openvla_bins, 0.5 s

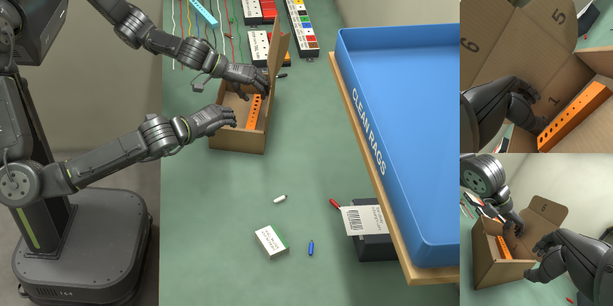R -27 -65 1228, 36 27 89, 69 -72 -6, 35, tips 12 16 105, 18 63 105, 3 63 105, -11 63 103, -23 65 92. L 66 -152 1377, 43 57 70, -88 11 46, 35, tips 13 -14 105, 18 -62 105, 3 -62 105, -10 -62 102, -23 -62 92. Base. Camera 1835, 0 -69 -72

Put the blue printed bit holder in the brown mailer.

128 128 128 128 128 128 111 128 128 128 128 128 128 128 128 128 128 128 128 128 128 128 128 110 124 124 144 117 109 128 128 128 128 128 128 128 128 128 128 128 128 128 128 128 128 128 128
